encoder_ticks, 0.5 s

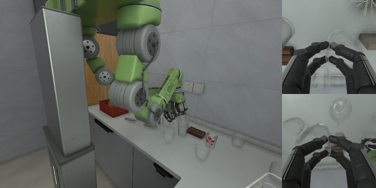R joints -10 -16 55 85 53 -152 -8, 483 -172 219, 18 -14 -97, 26 96 -9, 0, tips 18 -9 146, 18 6 145, -18 5 145, -18 -9 145. L joints -25 27 32 26 20 -87 -38, 624 -28 78, 21 1 -98, -1 100 0, 0, tips 17 8 145, 18 -7 145, -18 -8 146, -18 6 146. Torso joints 771. Base. Camera -225 -524 554, 68 68 -27, 71 -70 4
1939,1863,2673,3014,2648,324,1960,0,18,-9,146,18,6,145,-18,5,145,-18,-9,145,1765,2355,2409,2340,2274,1055,1617,0,17,8,145,18,-7,145,-18,-8,146,-18,6,146,771,0,0,2048

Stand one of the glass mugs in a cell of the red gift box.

1938,1861,2675,3014,2648,322,1961,0,20,18,128,16,-25,126,-20,-28,123,-20,26,121,1766,2295,2557,2369,2340,904,1668,0,19,-16,130,17,26,123,-19,28,122,-19,-29,122,771,0,0,2048
